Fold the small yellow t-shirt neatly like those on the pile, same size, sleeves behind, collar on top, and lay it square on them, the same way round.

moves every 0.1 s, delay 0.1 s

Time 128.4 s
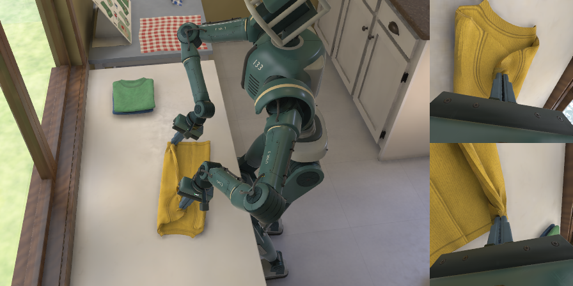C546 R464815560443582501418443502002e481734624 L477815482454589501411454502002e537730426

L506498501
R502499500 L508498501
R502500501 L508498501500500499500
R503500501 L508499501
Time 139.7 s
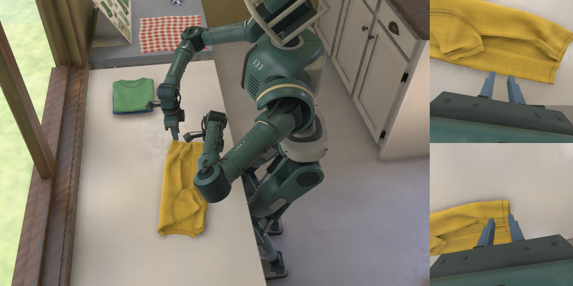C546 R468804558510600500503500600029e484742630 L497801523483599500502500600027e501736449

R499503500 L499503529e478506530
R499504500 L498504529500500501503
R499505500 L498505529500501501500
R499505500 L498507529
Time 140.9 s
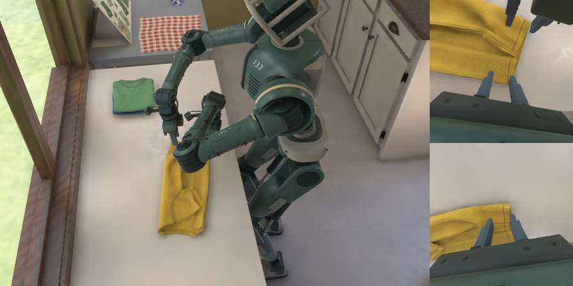C546 R468809557512599500503500600036e484745629 L493810555480598500503500600034e487747482

L500502505
L500501501
hold
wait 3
R500502500 L500501500
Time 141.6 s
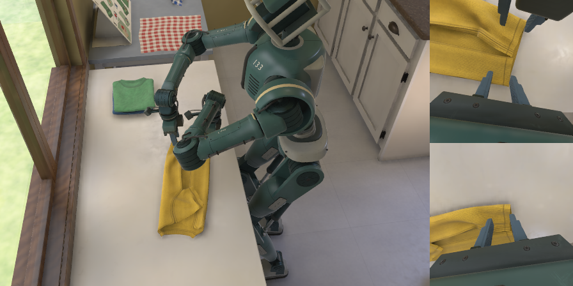C546 R468809557512599500503500600036e484745629 L493811557479598500503500600037e486748485

R500504500 L500503500
R500506499 L500505499
R500506499 L500507499
R501508499 L499508499
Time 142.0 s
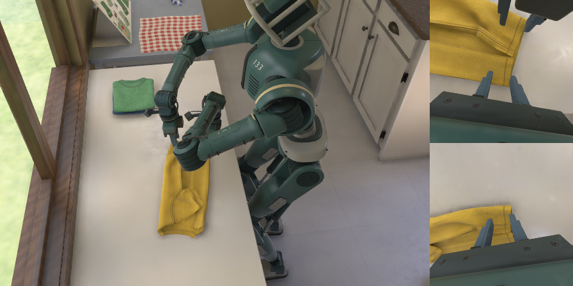C546 R468811557512599500503500600036e485746629 L493813556479598500503500600037e487748485

R501509499 L499509499
R501509499 L500509499
R500509499 L501509499
R500509499 L500509499
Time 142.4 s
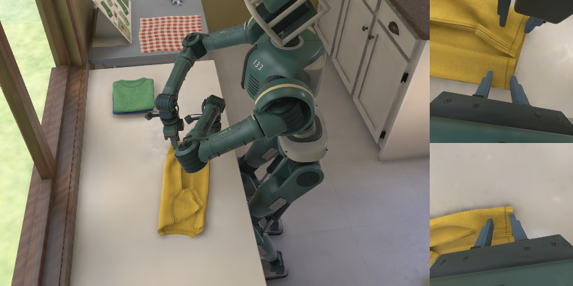C546 R468815557512599500503500600036e485748628 L493817556479598500503500600037e488751484

R500508499 L499508499
R501506500 L499505499500500500497
R501504500 L500504499500500500509
hold
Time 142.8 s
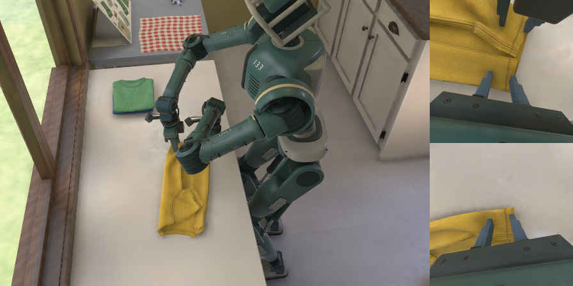C546 R468817556512599500503500600035e485749627 L493819556479598501503500600035e488752484

R501504500 L500504499
hold
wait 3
R500503500500500499495 L500503498500500499495
R500503499500500499490 L500503498500500499490
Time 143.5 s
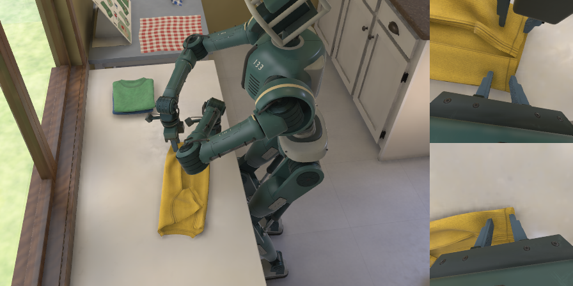C546 R468817556512599500503500600035e485749627 L493819556479598501503500600035e488752484

R501503498 L500503498
R501503499500500500497 L500503498500500500497
R501503499 L500503497
R500503498500500499496 L500503497499499500495
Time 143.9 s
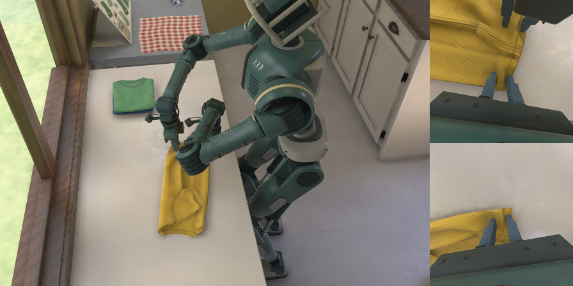C546 R468817556512599500503500600023e485749627 L493819555479598501503499600023e489751483

L500503497
R500503499500500500495 L500503498500500500496
R501503498 L500503497
R501503498500500500496 L500503497500500499496
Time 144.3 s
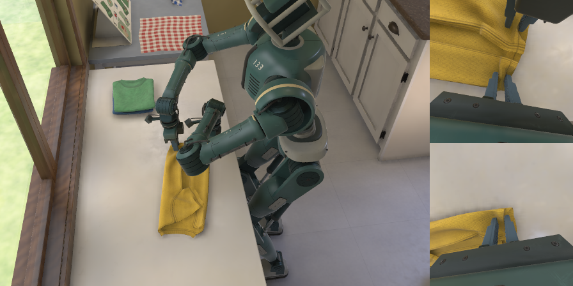C546 R468817555512599499503500600015e485749626 L493819555479598501503499600015e489751482

hold
R500503499500500499497 L500503497499500500496
R500503498
L500503497
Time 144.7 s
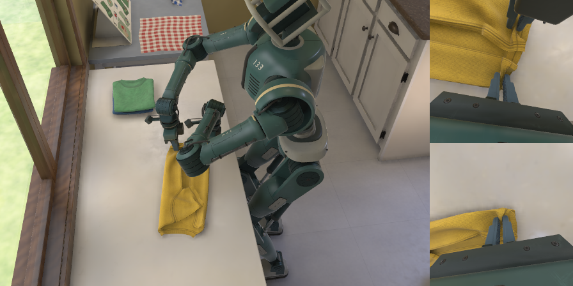C546 R468817554512599499503500600008e485749625 L493819554479598501503500600009e489751481

hold
hold
R500503499500500500497 L500503498500500499497
hold
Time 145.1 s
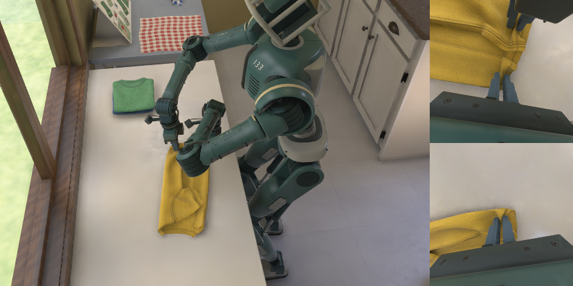C546 R468817554512599499503500600005e485749625 L493819554479598501503500600007e489751481

R500503500500500500503 L500503499
L500503499499500500500
hold
hold
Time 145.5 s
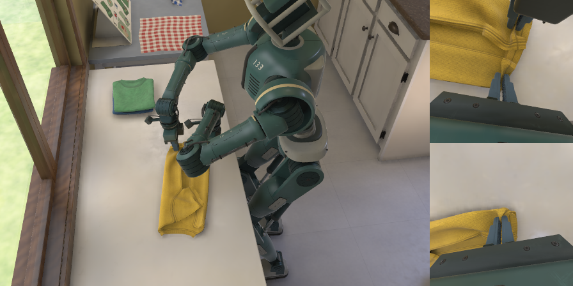C546 R468817554512599499502500600005e485749625 L493819553479598501503500600007e489751481

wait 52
R501500500 L499501499
R500497500 L500498499e498496501
R500494499 L500494498e497494500
R500489499 L500490498
R500486498500500500495 L500486497
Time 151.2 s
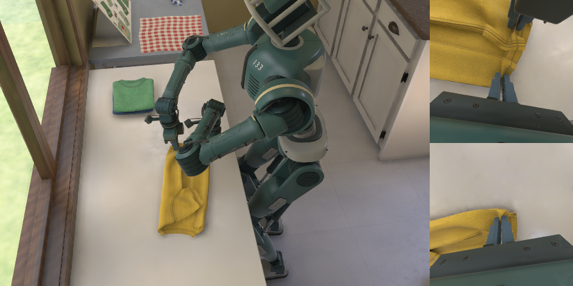C546 R468816554512599499502500600005e485748625 L493817553479598501503500600007e488750481

R499485497 L500484497
R499485495 L500484496
R499484495 L500485496
R500484494501500500500 L499485494
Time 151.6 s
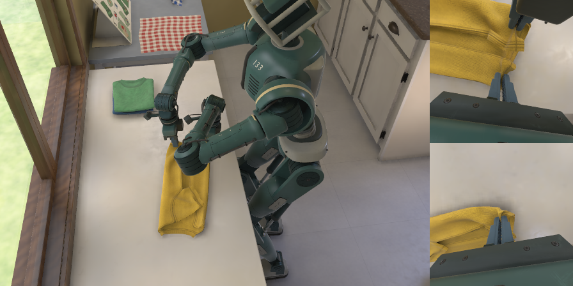C546 R468810552512599499502500600004e484746625 L493811552479598501503500600007e487747479

R500484493 L499484493501500500500
R499485492501500500500 L500485492
R499485491 L500485492501500500500
R500486491501500499500 L500486492e500489490
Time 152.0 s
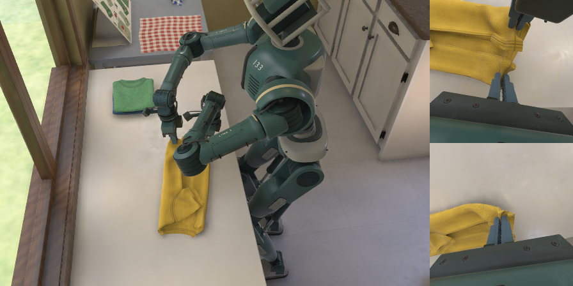C546 R468803550512599501502499600004e482742622 L493804549479598502503499600007e487744475

R499486491 L500487491e500489489
R499488491501500500500 L500488491501500500500e502491489
R500489491 L499489491
R500490491501500500500 L500490491
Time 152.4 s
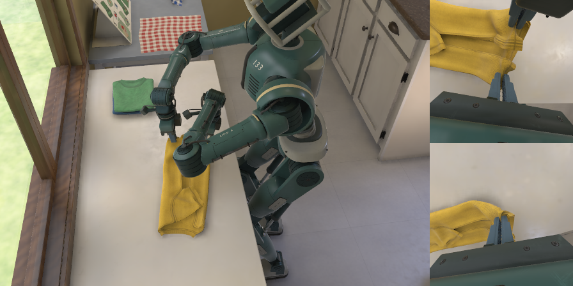C546 R467797546513599502502498600004e481739618 L493798545479598503503498600007e488739471

R499492492 L500492492
R499494493 L500494494501500500500
R500496496 L499496495
R500498498
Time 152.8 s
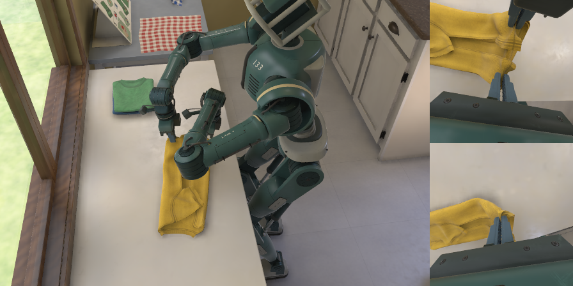C546 R467793542513599503502497600004e481737614 L493795542479598504503497600007e489737467

hold
hold
R500500500
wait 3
R500500502 L500500502 B499501500
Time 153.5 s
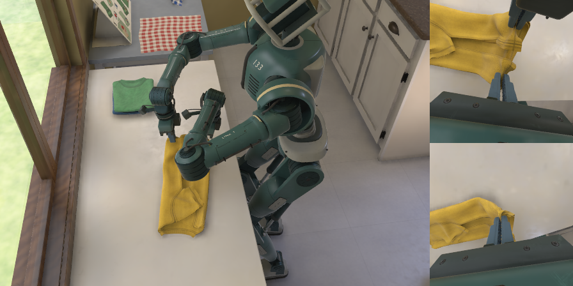C546 R467793542513599503502497600004e481737614 L493794541479598504503496600007e490737466

R500500504 L500500504 B499503500
R499500506 L500500506 B499506500
R499500507501500500500 L499500507 B499508500
R499500509 L498500509 B499510500
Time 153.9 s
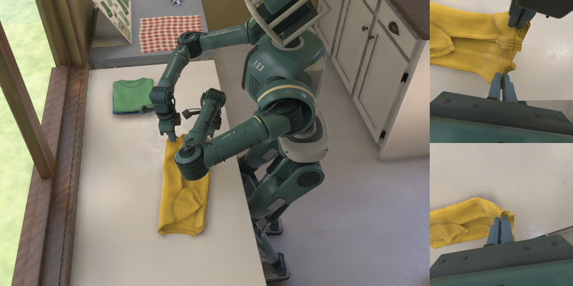C546 R468793542513599503502497600004e481737613 L493794541479598504503497600007e489737466

R499500511 L498500511 B498511500
R498500513 L498500513 B498513500
R498500514 L498500514 B498514500
R498500515 L498500515 B498515500
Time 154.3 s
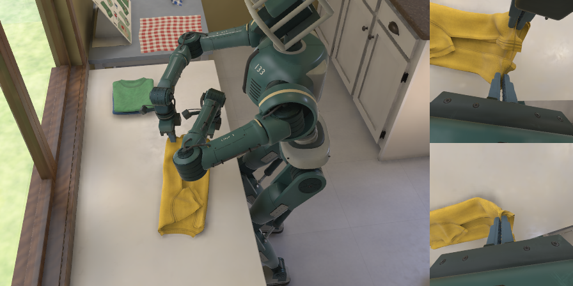C546 R468793542512599503502496600004e482737613 L493794541479598504503497600007e488738466

R498500515 L498500516 B498515500
R498500516 L499499516 B498515500
R498500516 L498499515 B498516500
R498500516 L498500515e496499516 B498516500
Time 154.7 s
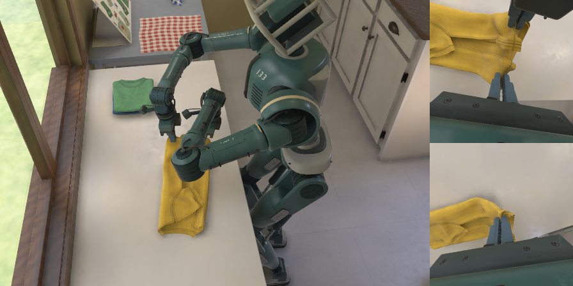C546 R467793542512599503502496600004e483737613 L493794542479598504503497600007e487739467

R498500514 L498500515e496498516 B497515500
R498500514 L498500514 B497514500
R499500514 L498500513 B498513500
R499500512 L498500512 B499512500
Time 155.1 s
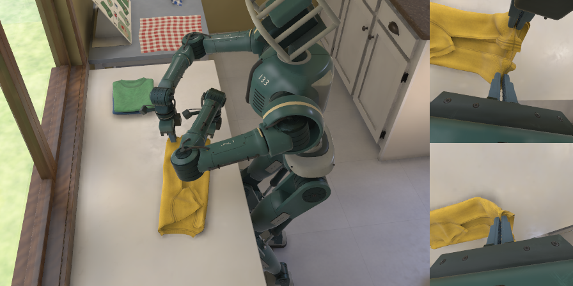C546 R468793542512599503503496600004e485737612 L493794541479598504503497600007e486738467

R498500510 L499500510 B499510501
R499500508 L499500509 B499509500
R499500507 L499500507 B499507500
R499500505 L499500505 B499505500
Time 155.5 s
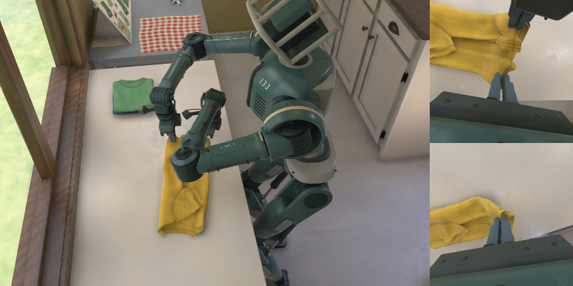C546 R468793542512599503502496600004e487736611 L493794541479598504503497600007e486739466

hold
hold
hold
hold
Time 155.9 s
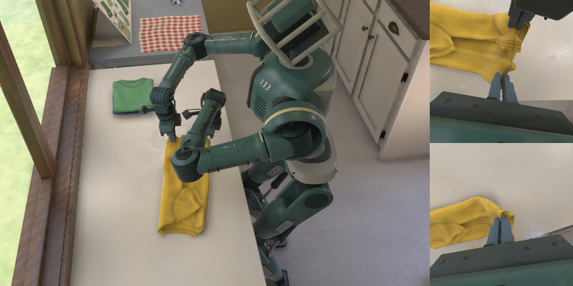C546 R468793542512599503502496600004e487736611 L493794541479598504503496600007e486739466

hold
R500497498 L500497498
R499494495 L500494495
R499491492501500500500 L499491492501500500500
R499490490 L499490489
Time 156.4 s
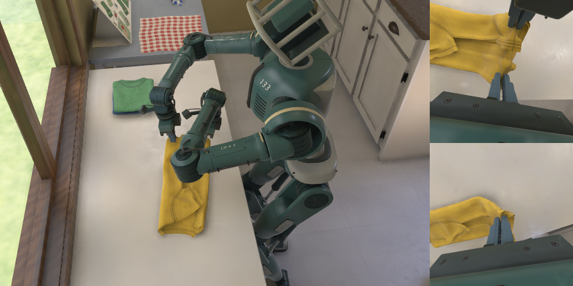C546 R467791540512599504502496600004e487736610 L493793540479598504503496600007e486738465

R498490488502500500500 L499490488502500500500
R498490487502500500500 L499490488502500500500
R499491487503500500500 L499490487503500499500
R499491487503500500500 L499491486503500499500
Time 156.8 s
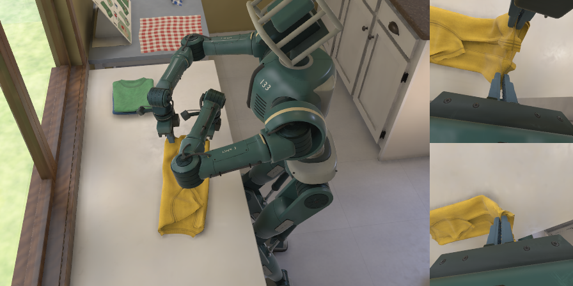C546 R467787535512599506502493600004e485733604 L493788535479598507503493600007e487736459

R499493488503500500500 L499494488502500500500
R499495491 L499496491502500500500
R499498495 L500497495
L500499498
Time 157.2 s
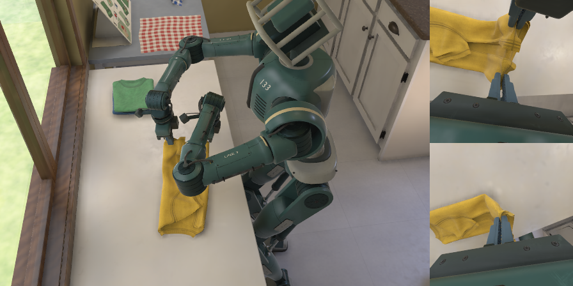C546 R467784531512599510502490599004e484731598 L492786530480597511503490599007e489735451

R500500500
hold
R500500500501500500500
B500501500
B500507500
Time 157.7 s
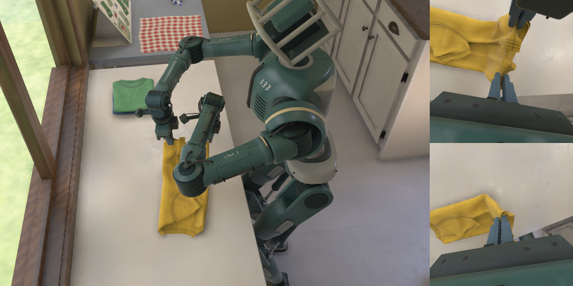C546 R467784530512599510502490599004e484731597 L492786530480597511503490599007e489735451

B501514500
B501518500
B501515500
R500500501
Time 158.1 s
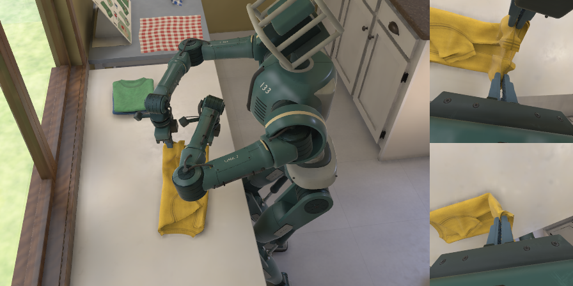C546 R466784526512599510502489599004e483731592 L492786525480597511503490599007e489735446

B500501500
B499500500
B500502500
B500504500
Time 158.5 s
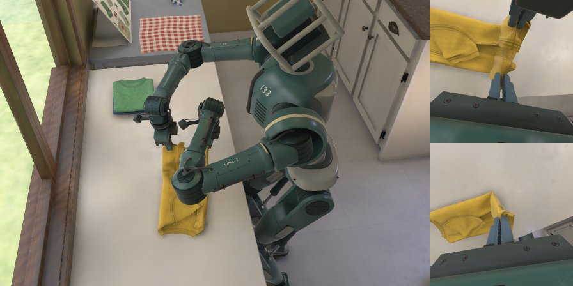C546 R466784524512599510502489599004e483731590 L492786523480597511503490599007e489735444

B500505500
B500505500
B500506500
B501507500
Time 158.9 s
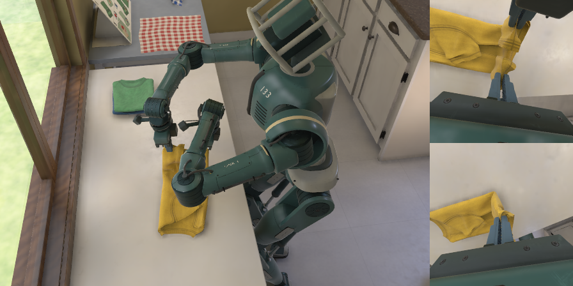C546 R467784522512599510502489599004e483731588 L492786521480597511503490599007e489735442

B501507500
B500508500
B500509500
B500510500
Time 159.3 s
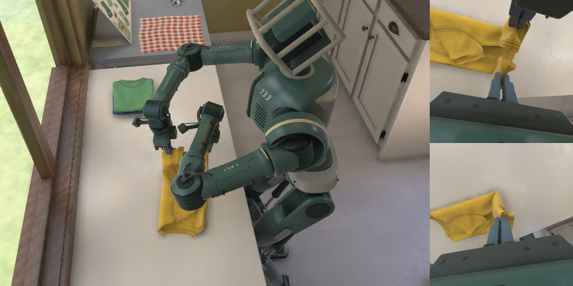C546 R466784519512599510502489599004e483731585 L492786518480597511503490599007e489735439

B501510500
B500510500
B500510499
B500510499
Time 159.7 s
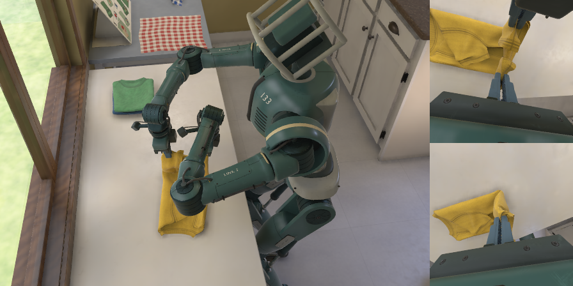C546 R466784514512599510502489599004e483731580 L492786513480597511503490599007e489735434

B501511500
B501511500
B501511500
B500511500
